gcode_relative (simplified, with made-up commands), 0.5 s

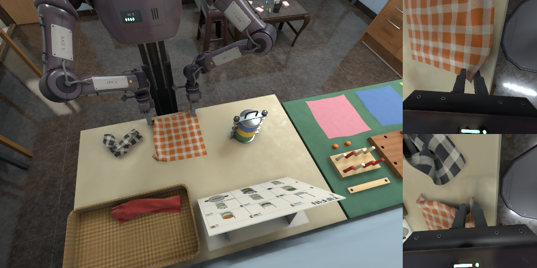R 236 -88 24, 47 0 -88, -88 0 -47, 16. L 230 143 25, 47 -9 -88, -88 0 -47, 16. Base. Camera 838 35 844, -49 13 -86, 24 97 1

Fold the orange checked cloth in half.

T1 G91 G1 X-22.2 Y-5.5 Z6.4 A0.0 B0.0 C0.0 S19.7
T2 G91 G1 X-21.6 Y3.8 Z6.7 A-0.1 B0.1 C0.0 S20.0
